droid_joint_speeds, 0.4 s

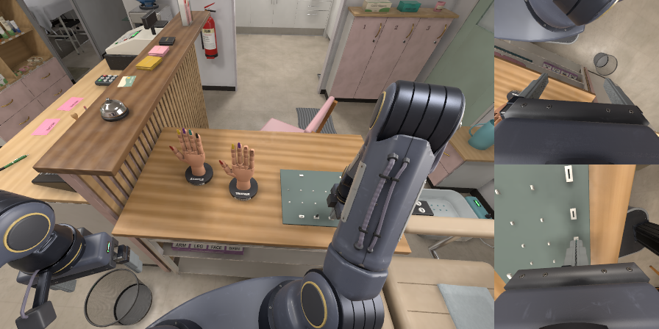R joints 8 30 -40 119 9 24 -120, 307 -420 38, 0 0 -100, -94 34 0, 1. L joints -32 -22 -6 128 -20 84 31, 221 213 292, 0 0 -100, 0 100 0, 110. Torso joints 548. Camera 46 -22 738, 63 -18 -76, -27 -96 0

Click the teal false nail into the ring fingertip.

[-0.11, -0.03, -0.10, 0.00, 0.03, 0.05, -0.02, 1.00, 0.00, 0.00, 0.00, 0.00, 0.00, 0.00, 0.00, 0.00, 0.001]
